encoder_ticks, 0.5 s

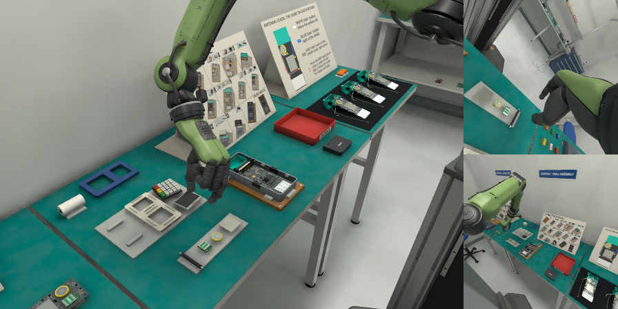R joints -52 119 93 44 23, 429 -367 986, 34 7 -94, -23 97 -1, 23, tips 15 20 125, 15 73 125, 6 43 74, -10 40 66. Torso joints 773. Base. Camera 713 89 1443, -51 -65 -57, -79 61 0
1456,3406,3105,2554,2311,23,15,20,125,15,73,125,6,43,74,-10,40,66,773,0,0,2048

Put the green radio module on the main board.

1459,3407,3103,2564,2314,23,14,21,125,15,74,126,6,43,74,-10,40,66,715,0,0,2048
